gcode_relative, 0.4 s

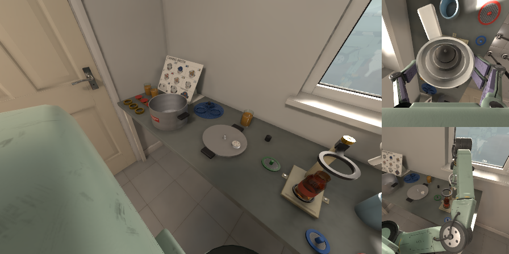R 695 -165 357, 24 12 -96, -96 -14 -25, 106. Base. Camera 217 59 548, 55 53 -65, 69 -72 0

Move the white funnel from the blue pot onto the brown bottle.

G91 G1 X-24.7 Y38.8 Z4.5 A3.8 B2.5 C-15.4 S91.6
